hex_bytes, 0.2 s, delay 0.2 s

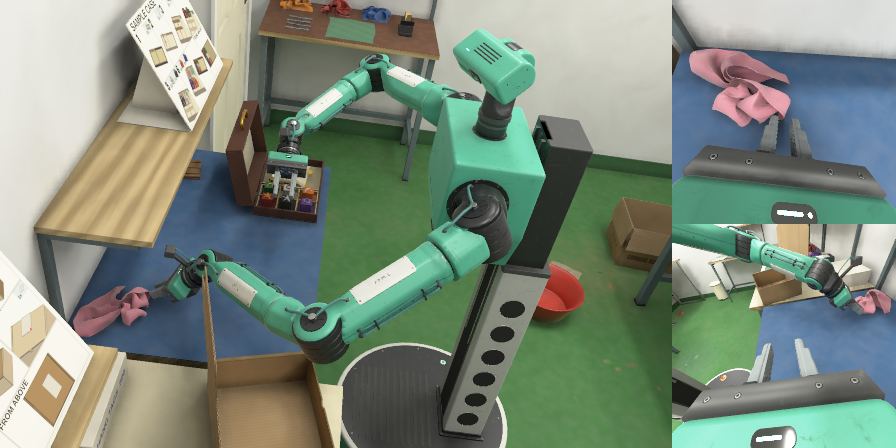R -14 1034 1463, -3 38 -92, -100 -1 3, 33. L -306 1195 1207, -72 67 20, 26 -1 97, 18. Base. Camera 2007, 8 61 79, 99 -13 0

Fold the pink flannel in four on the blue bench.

800800800800800800B4180480483B800800800D66800800800
